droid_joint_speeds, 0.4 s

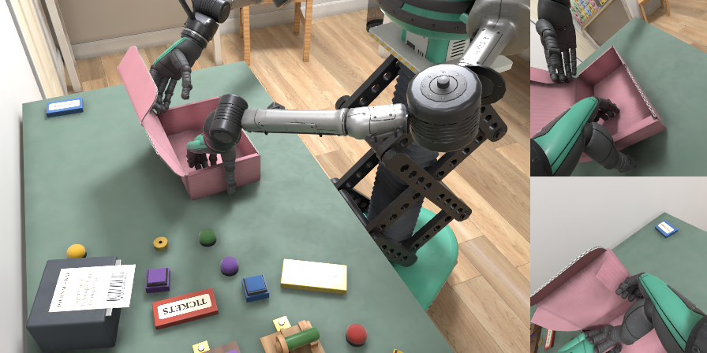R joints 40 35 -42 102 39 -53 106, 583 -48 938, 23 85 -47, 79 -45 -42, 58, tips 15 10 124, 21 83 125, 4 83 125, -13 84 121, -27 87 109. L joints 73 36 -86 77 -81 54 129, 524 90 821, 0 8 -100, -14 99 8, 84, tips 15 3 124, 21 -97 125, 3 -97 125, -13 -97 122, -27 -97 106. Torso joints 276. Base. Camera 698 795 1482, -27 -69 -68, -93 36 0

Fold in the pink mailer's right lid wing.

[-0.09, 0.28, -0.05, 0.39, 0.10, -0.03, -0.25, 0.35, 0.000, 0.000, 0.000, 0.000, 0.003, 0.000, 0.000, 0.003, 0.000, 0.000, 0.000, 0.000, 0.000, 0.000, 0.000, 0.00, 0.01, 0.00, 0.01, 0.00, 0.00, 0.01, 0.04, 0.000, 0.000, 0.000, 0.000, 0.000, 0.000, 0.000, 0.000, 0.000, 0.000, 0.000, 0.000, 0.000, 0.000, 0.000, 0.000, 0.000, 0.000, 0.000]
